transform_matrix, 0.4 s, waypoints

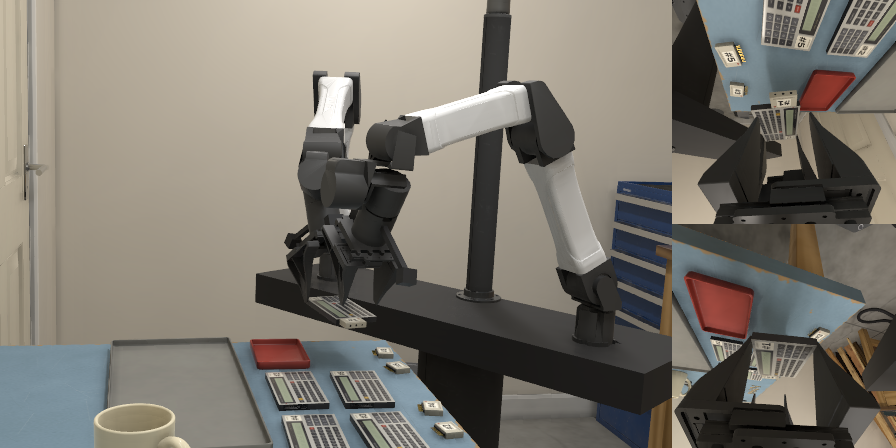R 337 -57 88, 18 44 -88, -93 38 -1, 69. L 409 86 121, -15 -50 -85, 94 -35 4, 56. Camera 1361 919 421, -72 -68 -15, -69 73 4
right matrix: -0.327 -0.927 0.185 0.337 -0.815 0.375 0.441 -0.057 -0.478 -0.006 -0.878 0.088; gripper: 0.069
left matrix: 0.314 0.937 -0.152 0.409 0.790 -0.347 -0.505 0.086 -0.526 0.038 -0.850 0.121; gripper: 0.056

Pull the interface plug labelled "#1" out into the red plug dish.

right matrix: -0.327 -0.927 0.185 0.337 -0.815 0.376 0.441 -0.057 -0.478 -0.006 -0.878 0.088; gripper: 0.059
left matrix: 0.337 0.919 -0.205 0.411 0.787 -0.394 -0.474 0.085 -0.516 -0.002 -0.856 0.118
